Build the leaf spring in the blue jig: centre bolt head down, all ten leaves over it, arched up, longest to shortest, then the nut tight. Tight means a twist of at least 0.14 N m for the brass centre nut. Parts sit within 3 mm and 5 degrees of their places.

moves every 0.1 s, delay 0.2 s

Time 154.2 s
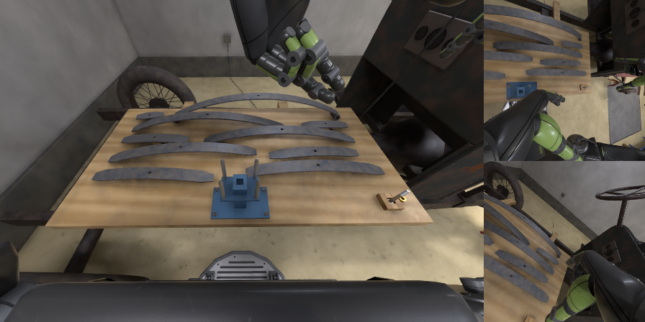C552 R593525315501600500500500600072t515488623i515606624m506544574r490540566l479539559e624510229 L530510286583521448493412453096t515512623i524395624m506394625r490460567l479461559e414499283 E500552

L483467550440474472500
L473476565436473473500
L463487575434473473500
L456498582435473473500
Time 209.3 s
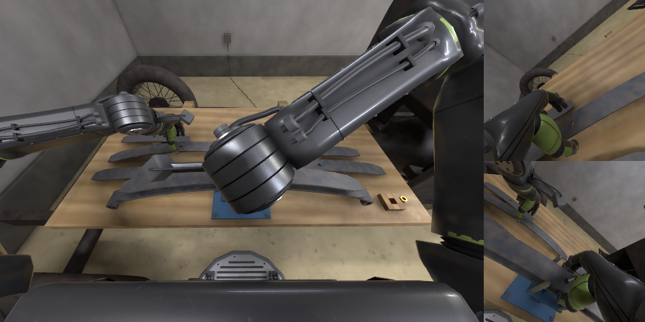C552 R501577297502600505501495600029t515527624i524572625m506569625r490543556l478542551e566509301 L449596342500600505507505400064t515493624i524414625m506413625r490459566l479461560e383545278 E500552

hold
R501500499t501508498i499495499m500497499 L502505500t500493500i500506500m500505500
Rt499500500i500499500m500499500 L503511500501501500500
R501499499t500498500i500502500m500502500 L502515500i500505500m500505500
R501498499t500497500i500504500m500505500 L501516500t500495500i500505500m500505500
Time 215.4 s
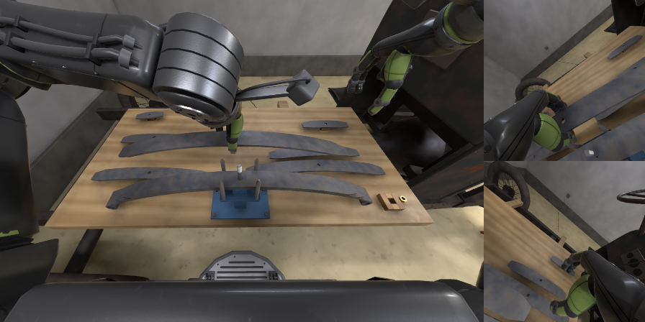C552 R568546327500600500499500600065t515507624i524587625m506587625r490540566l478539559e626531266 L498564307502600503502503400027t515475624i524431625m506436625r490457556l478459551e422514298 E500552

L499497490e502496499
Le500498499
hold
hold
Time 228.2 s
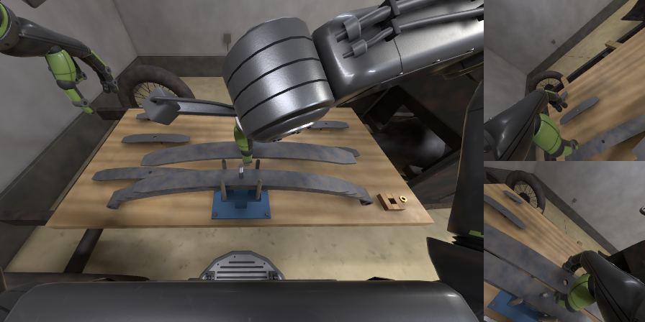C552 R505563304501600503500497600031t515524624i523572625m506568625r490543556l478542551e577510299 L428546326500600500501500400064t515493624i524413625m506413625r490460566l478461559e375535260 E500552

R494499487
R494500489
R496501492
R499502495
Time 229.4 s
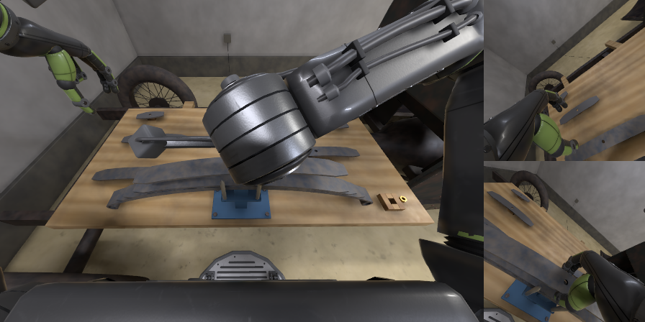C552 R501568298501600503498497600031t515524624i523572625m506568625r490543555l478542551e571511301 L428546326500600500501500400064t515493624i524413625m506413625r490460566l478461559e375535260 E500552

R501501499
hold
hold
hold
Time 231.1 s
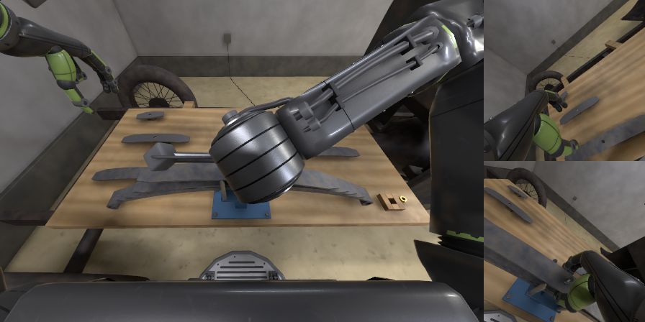C552 R501575298499600503502497600030t515524624i523571625m506567625r490543555l478542551e569514303 L428547325500600500501500400064t515493624i524413625m506413625r490460566l478461559e375536260 E500552

R501499499t500497500i500503500m500504500 L502527494501501500500
R501500499t500497499i500505500m500506500 L502537492502501500500
R501501499t500486499i500517500m500521500r500498504l501498504 L502542490502500500500
R501502499t500484499m500523500r500499503l500499503 L501545490502500500500
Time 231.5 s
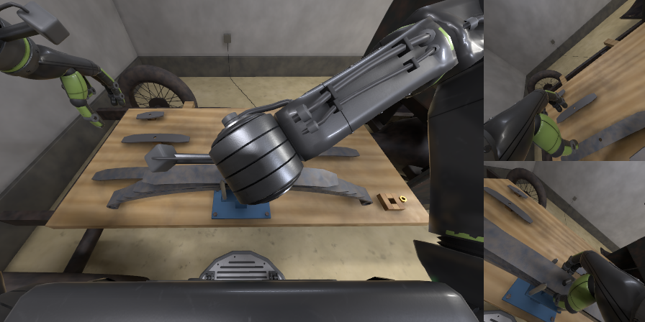C552 R501575298499600504502496600040t515519624i523576625m506571625r490543556l478542551e569514303 L428561323500600502500502400064t515493624i524413625m506413625r490460566l478461559e372541255 E500552

R501503499t500489500i500507500m500520499r500498507l501498506 L501545492502501500500
R501502499t500497500m500504500r500499504l500499503 L501544493
R501501499t500501500m500496500l500500503 L502542494501500500500
R501499500t500502500m500494501r500500502l500500502 L502541495502500500500
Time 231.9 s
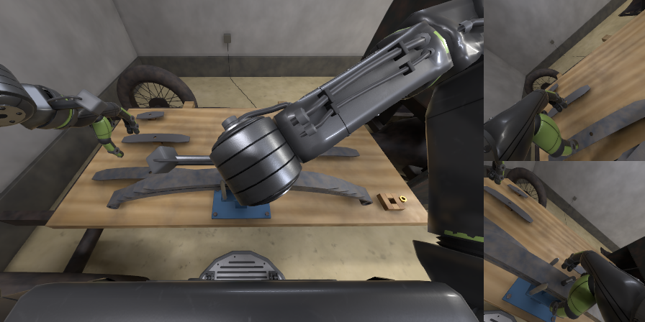C552 R501576298499600503502497600069t515505624i523587626m506593625r490540562l478539556e569514303 L428578320500600504500504400064t515493624i524413625m506413625r490460566l478461559e370547246 E500552

R501491500499499500500m500496500r500500502 L501539496
R501480500r500500502 L500536497
R503469501499499499500r500500502l501500501 L500529498
R508463505498498499500r500500502l501500501 L501520499
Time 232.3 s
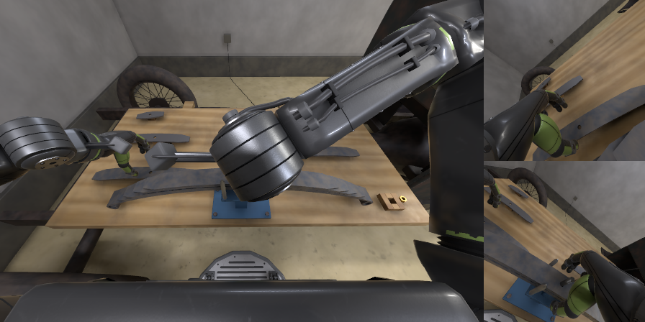C552 R501571298499600502501498600064t515507624i523586626m506586625r490540564l478539558e570513302 L428598318500600505500505400064t515493624i524413625m506413625r490460566l478461559e369551242 E500552

R520467513 L501509500
R532475521499499500500e544502486
R540483525
R543489527
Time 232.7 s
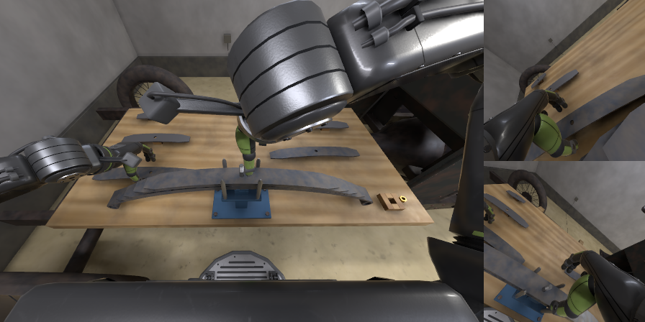C552 R512558305500600500499500600064t515507624i523586626m506586625r490540566l479539559e584511297 L428602319501600505500505400064t515493624i524413625m506413625r490460566l478461559e369551242 E500552

R542491528
R542490528
R542490528501500500500
R543490527 L501499499
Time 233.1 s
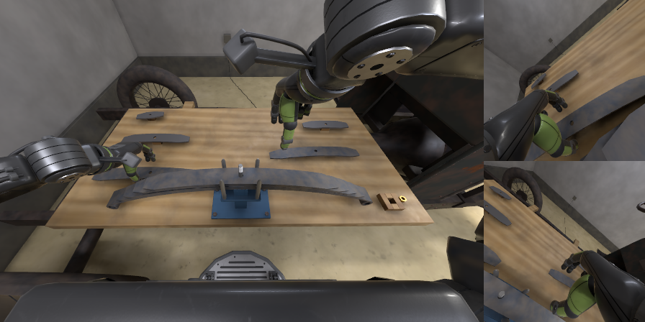C552 R530554318500600500499500600064t515507624i523586626m506586625r490540566l479539559e604519290 L428602319500600505500505400064t515493624i524413625m506413625r490460566l478461559e369551241 E500552

R543490527
R543490528
R543490528e519510481
R543491528
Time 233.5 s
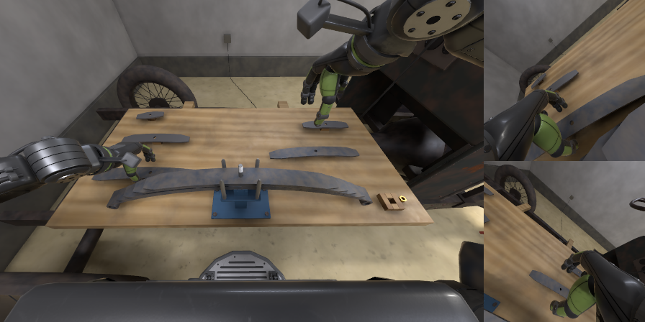C552 R549550330500600500499500600064t515507624i523586626m506586625r490540566l479539559e616527281 L428602319500600505500505400064t515493624i524413625m506413625r490460566l478461559e368551241 E500552

R541491527
R538491524
R529493519
R519495513
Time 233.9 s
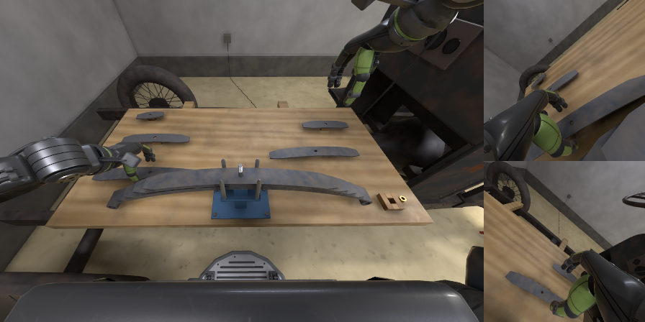C552 R565547340500600499499501600064t515507624i523586626m506586625r490540566l479539559e621531276 L428602319500600505500505400064t515493624i524413625m506413625r490460566l478461559e368551241 E500552

R510497506
hold
hold
hold
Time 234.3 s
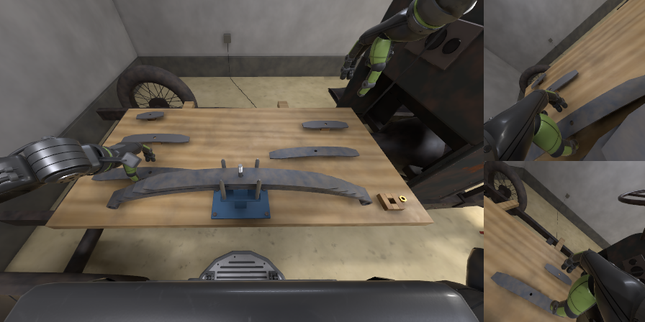C552 R570546344500600500499500600064t515507624i523586626m506586625r490540566l479539559e622531275 L428602319500600505500505400064t515493624i524413625m506413625r490460566l478461559e368551241 E500552

R500499499
hold
R499499500 L500499501
hold
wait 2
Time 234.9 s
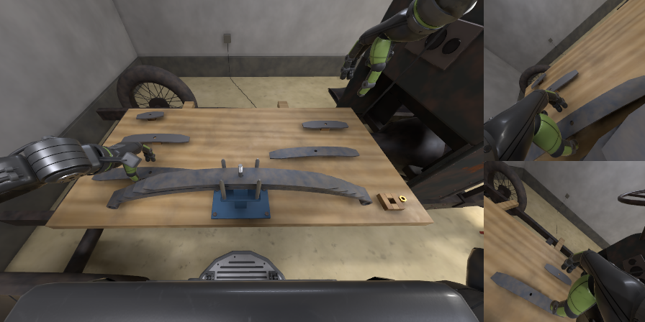C552 R570546344500600500499500600064t515507624i523586626m506586625r490540566l479539559e622531275 L428602319500600505500505400064t515493624i524413625m506413625r490460566l478461559e368551242 E500552

L501505500500501500500t500494500i499505500m500505500
L501511501
L501515501500501500500i500505500m500505500
L501517501t500495500i500505500m500505500
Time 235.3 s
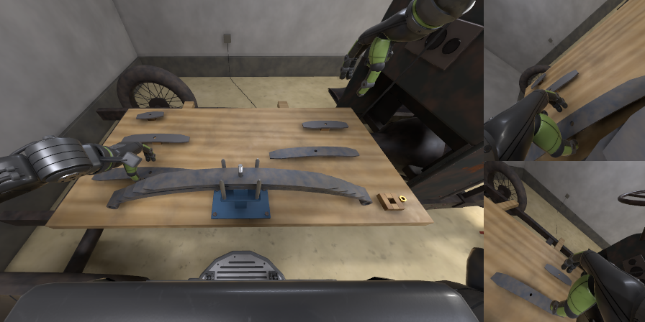C552 R570546344500600500499500600064t515507624i523586626m506586625r490540566l479539559e622531275 L428604319501600505499505400059t515490624i524416625m506416625r490460566l478461559e368552242 E500552

L500514500i500505500m500505500
L500508500t500496500i500505500m500505500
L500504499t500496500i500505500m500505500
Lt500496500i500505500m500505500
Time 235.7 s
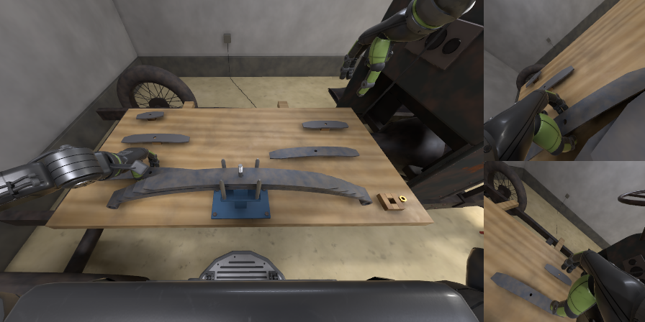C552 R570546344500600500499500600064t515507624i523586626m506586625r490540566l479539559e622531275 L428610320501600505498505400047t515484624i524422625m506422625r490460566l478461559e369553243 E500552

Lt500496500i500505500m500505500
Lt500496500i500505500m500505500
Lt500496500i500501500m500505500
Lt500496500i500499500m500505500
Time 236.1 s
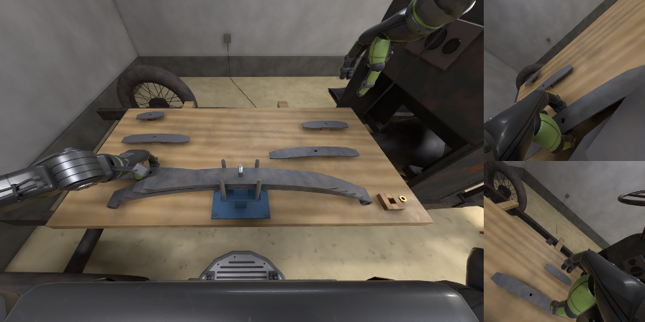C552 R570546344500600500499500600064t515507624i523586626m506586625r490540566l479539559e622531275 L428611320501600505498505400037t515480624i524427626m506428625r490460566l478461559e369553243 E500552

Lt500496500i500499500m500501500
Lt500501500i500502499m500501499
Lt500496499i500505499m500504498r500500499
Lt501491498i499507499m500507498r500500497l501500498
Lt501488498i499507499m500507498
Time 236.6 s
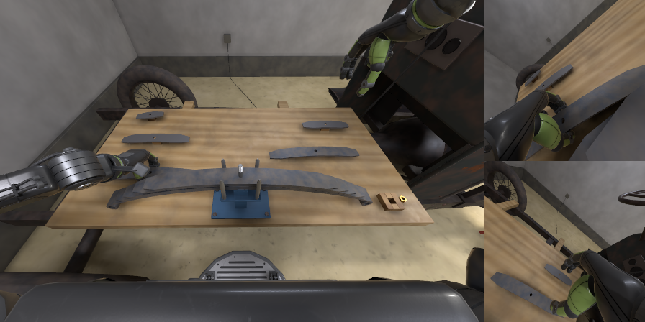C552 R570546344500600500499500600064t515507624i523586626m506586625r490540566l479539559e622531275 L428611320501600505498505400032t515477624i524428625m506432625r490460566l478461559e369553243 E500552

Lr500500497l501499497
L500496500t500489498i499507499r500500497
L500493500r500500497l501500497
L501489500r500500497l500500498
